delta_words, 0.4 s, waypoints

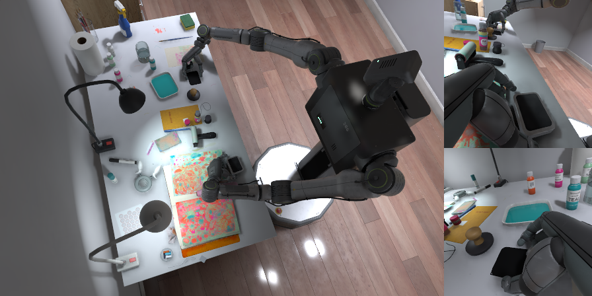R -40 1481 1044, 21 70 -68, -95 0 -30, 44, tips 19 13 148, 18 98 149, 7 52 88, -12 48 79, -25 46 71. L 165 1476 503, 64 72 28, 38 2 -92, 73, tips 18 6 148, 18 -118 149, 7 -52 88, -12 -48 79, -25 -47 71. Camera 1497, 8 92 38, 100 -8 0

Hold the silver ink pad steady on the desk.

R down 2 near 1 tipaway 0 close 15t499508500i500491500m500500500r499500500l501500500 L right 3 down 5 tipright 2 close 13t500490500i500508500m500500499r500500500l499500501
